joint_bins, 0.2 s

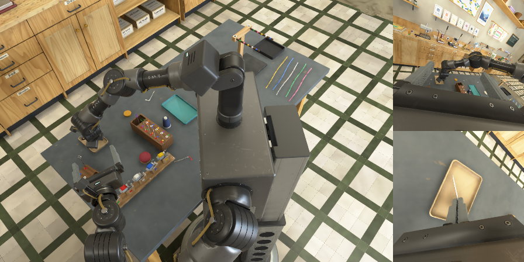R joints 75 19 -125 51 -56 -15 -46, 639 -390 27, 21 -41 -89, -8 -91 41, 2. L joints 46 28 -25 139 -57 -19 -80, 447 15 489, 35 -94 -7, -92 -35 17, 110. Torso joints 855. Base. Camera 133 531 1292, 1 -60 -80, -100 4 -4

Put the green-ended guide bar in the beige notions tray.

127 127 128 126 129 128 127 0 128 127 128 128 128 128 128 255 128 128 128 128
